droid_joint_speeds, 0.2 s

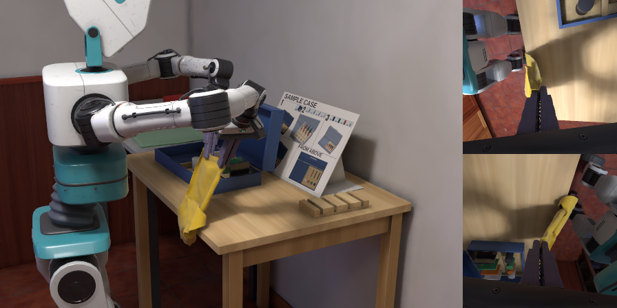R joints 108 46 -106 105 -53 67 -48, 407 -90 186, -16 47 -87, -98 -17 9, 3. L joints 96 22 -87 95 -69 88 -6, 391 9 182, -21 -19 -96, 96 15 -24, 3. Torso joints 395. Base. Camera -71 -1671 744, 29 91 -31, 95 -30 0

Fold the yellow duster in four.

[-0.37, -0.43, 0.10, -0.95, 0.07, 0.04, -0.52, 0.97, -0.10, -0.20, -0.10, -0.91, -0.17, 0.12, -0.72, 0.98, 0.004, 0.000, 0.000, 0.00]
